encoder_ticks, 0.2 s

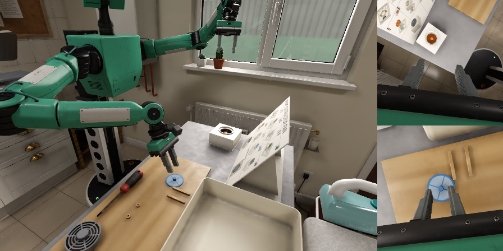R joints 68 69 -77 109 -117 70 52, 596 -408 82, 36 -4 -93, -16 -99 -2, 28. L joints 101 21 -67 72 -79 99 -23, 673 52 434, 6 -37 -93, -98 -19 1, 56. Torso joints 664. Base. Camera 810 -886 525, -28 84 -47, 94 33 3
2817,2836,1167,3289,722,2845,2645,28,3192,2287,1289,2863,1149,3172,1786,56,664,0,0,2048

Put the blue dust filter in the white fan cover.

2821,2833,1137,3281,711,2814,2647,28,3192,2287,1289,2862,1149,3172,1785,56,664,0,0,2048
